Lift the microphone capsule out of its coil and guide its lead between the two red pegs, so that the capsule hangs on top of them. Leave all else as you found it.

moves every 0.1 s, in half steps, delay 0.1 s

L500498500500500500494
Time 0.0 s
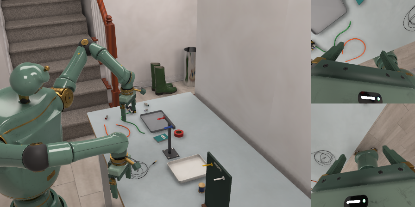C529 R463731500499600500464500407110e404663461 L463723631500600500464500407110e409640670

L500502493500504500500
R498498501 L501506480499510498483
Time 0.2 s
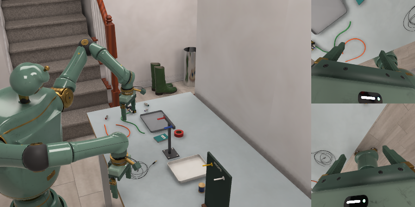C529 R464732500499600500464500407110e404663462 L463723631500600500463500407104e409640669

L507512457499522498500
L512518432498536497480
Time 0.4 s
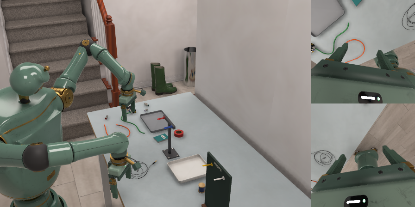C529 R463731501499600500464500407110e404663462 L464725627501600500457500410087e412641669

L518526411497550495500
L519528401497556495480
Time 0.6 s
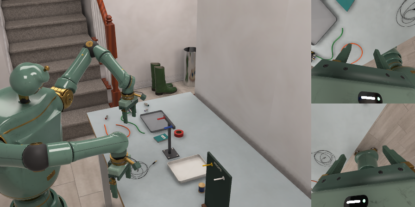C529 R463731500499600500464500407110e404663462 L466727617502600499442501419067e419643666

L521530397495558496500
L521530395495560496481
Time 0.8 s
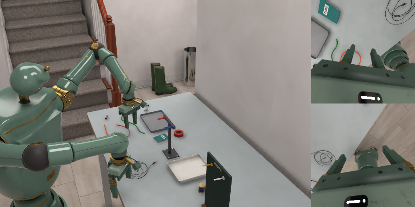C529 R464731501499600500464500407110e404663462 L468731607502600498426501433047e427644660

L521532395492560496500
L519534394492560496500
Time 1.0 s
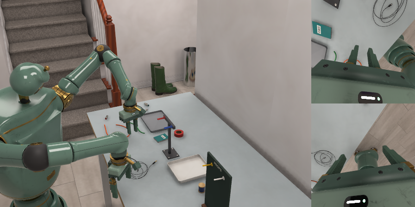C529 R464731500499600500464500407110e404663462 L470734596503600496413500451028e435645653

L519538394492560496500
L517544395492562498500e563548436
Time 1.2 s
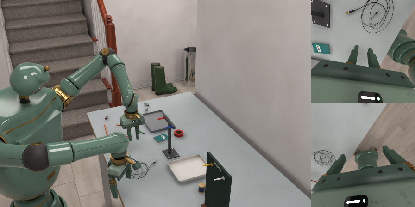C529 R463731501499600500464500407110e404663462 L472738584502600494404500471028e442647644

L519548401492560498500e559564444
L518554411492558498500
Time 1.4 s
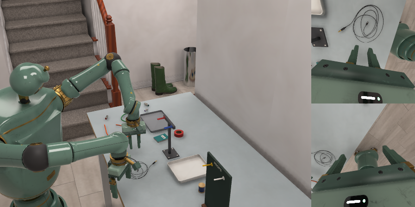C529 R464731500499600500464500407110e404663461 L474744574500600491400500493028e449654638

L514556426494548499500
L508556447494532499500
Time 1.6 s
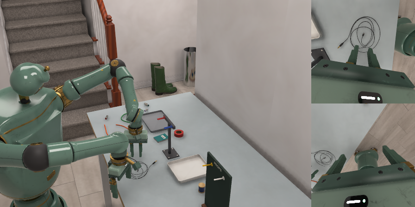C529 R464731500499600500464500407110e404663462 L475750566498599490401499511028e453659631

L505546471496518498500
L502532489
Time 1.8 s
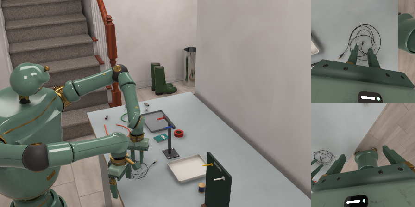C529 R464731500499600500464500407110e404663461 L475755562497599489402499518028e455663627

L501518497
hold
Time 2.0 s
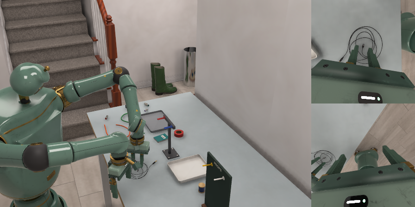C529 R464731500499600500464500407110e404663461 L475757562498599488402500519028e456664626

hold
hold
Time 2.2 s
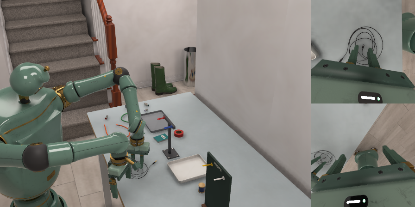C529 R464731500499600500464500407110e404663461 L476758562498599488402500519028e456664626

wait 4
L500498500500500500490
L499502498
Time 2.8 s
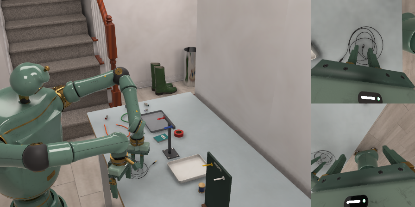C529 R464731500499600500464500407110e404663461 L476758562498599488402500519018e456664626

L497506495
L496508493
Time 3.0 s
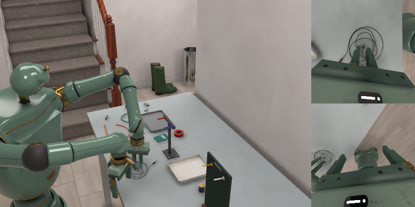C529 R464731500499600500464500407110e404663461 L475758561498599488402500519018e456665626

L497508495
L497510495
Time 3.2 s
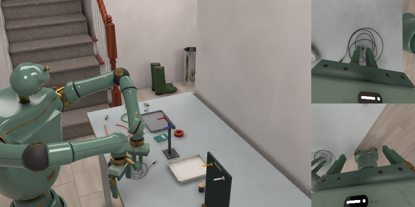C529 R464731500499600500464500407110e404663461 L475759561498599488402500519018e456665625

L497510495
L498508494
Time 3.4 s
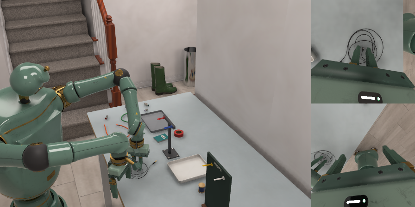C529 R464731500499600500464500407110e404663461 L475761560498599488402500519018e457666624

L499506496
L499506498
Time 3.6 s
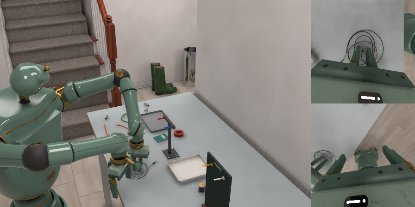C529 R464731500499600500464500407110e404663461 L475761559498599488402500519018e457666623

L499506498
L498508497
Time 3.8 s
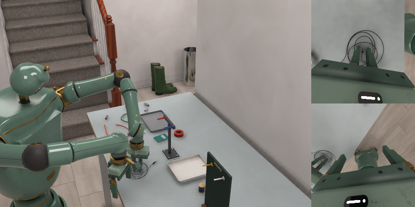C529 R464731500499600500464500407110e404663461 L475762559498599488402500519018e457667623

L499508496e503514501
L499506496
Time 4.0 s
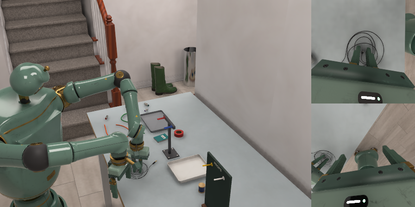C529 R463731500499600500464500407110e404663462 L475763559498599488402500519018e457668623

L500498500e500500500
Le499492498
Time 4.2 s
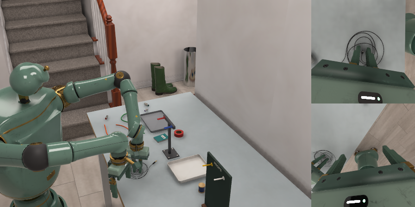C529 R463731501499600500464500407110e404663462 L475763559498599488402500519018e457668623

hold
hold
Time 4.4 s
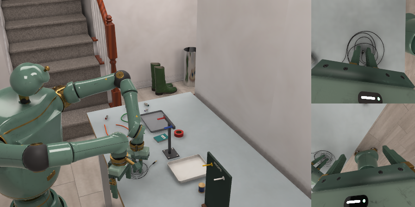C529 R463732500499600500464500407110e404663461 L475763559498599488402500519018e457667623

hold
hold
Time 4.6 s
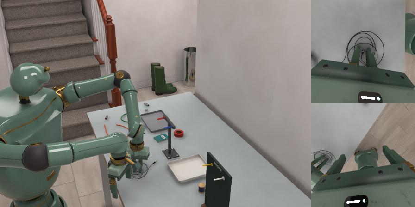C529 R463731500499600500464500407110e404663461 L475763559498599488402500519018e457667623

L498500501500500500496
hold
L498498501500500500496
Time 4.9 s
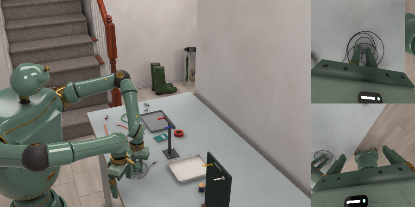C529 R464731500499600500464500407110e404663461 L475763559498599488402500519014e457667623

L498498501500500500496
L500498500500500500497
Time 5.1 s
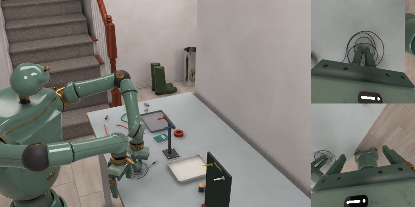C529 R464731500499600500464500407110e404663461 L475763559498599488402500519010e457667623

L500500500500500500497
hold
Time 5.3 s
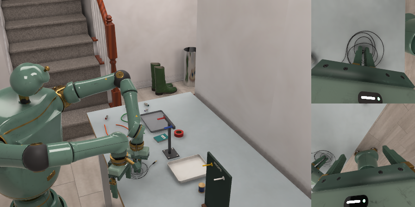C529 R464731500499600500464500407110e404663461 L475762559498599488402500519005e457667623

L498500501500500500497
hold
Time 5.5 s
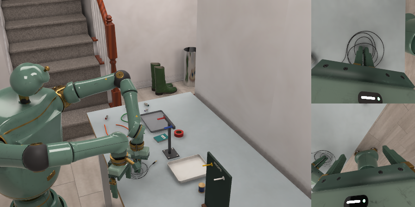C529 R463731500499600500464500407110e404663461 L475763559498599488402500519005e457667623

hold
L500496500500500500505
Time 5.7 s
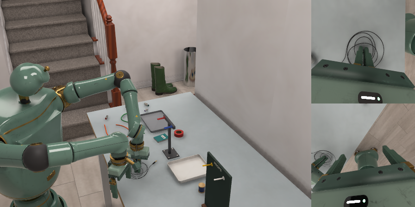C529 R463731500499600500464500407110e404663461 L475763559498599488402500519005e457667623

L500488500
L500472500498494501500
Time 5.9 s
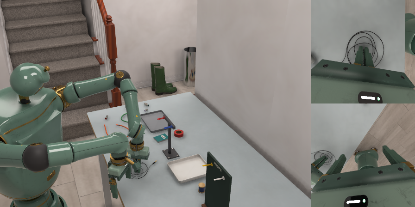C529 R464731500499600500464500407110e404663461 L475762559498599488402500519005e457667623

L501456502492486503500
L503446505487474502500
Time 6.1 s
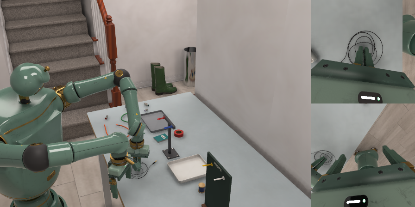C529 R464731500499600500464500407110e404663461 L475757559498599486401500514005e456664625

L506444508479462502500
L508444512476452499500
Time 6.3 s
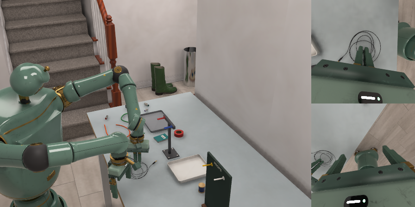C529 R464731500499600500464500407110e404663461 L476752560500598479400500501005e454661631

L510444515473448499500e468480571
L510444519472448494500e464482572
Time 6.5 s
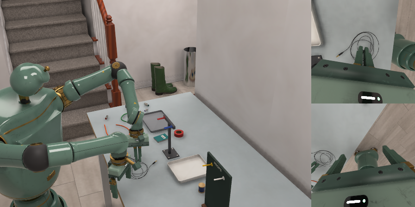C529 R464731500499600500464500407110e404663461 L477746561505595469402500482005e451659638

L511448524473448492500e460480567
L513450527473446489500e459480558
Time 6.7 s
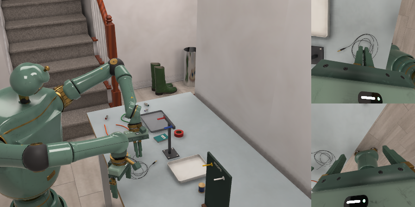C529 R464731500499600500464500407110e404663461 L479740564515591462407500463005e446657645

L514452529477446487500e460486555
L515452533478448486500
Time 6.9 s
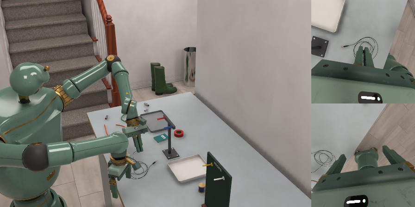C529 R463731500499600500464500407110e404663461 L480735567527587458416500446005e442655651

L514454536479448483500
L517458539481446479500
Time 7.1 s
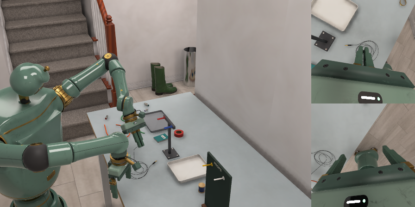C529 R464731500499600500464500407110e404663461 L482730571540581458428500431005e438656657

L516460542483444478500
L516458542485444477500e485526529
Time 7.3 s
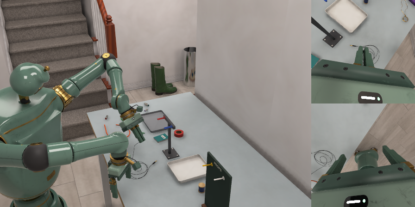C529 R463731501499600500464500407110e404663461 L484726575554575462443500418005e435658661

L517460544488446474500
L517460544490446473500
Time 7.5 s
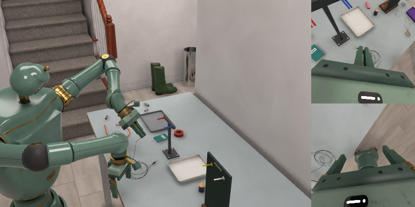C529 R463731500499600500464500407110e404663462 L485722580567568470460500409005e434660663

L514462543493446471500
L514462543496444472500
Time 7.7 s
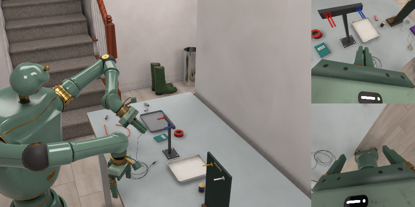C529 R463731501499600500464500407110e404663462 L487718584578560482478500402005e435659662

L517464544498444472500
L522468543501446473500
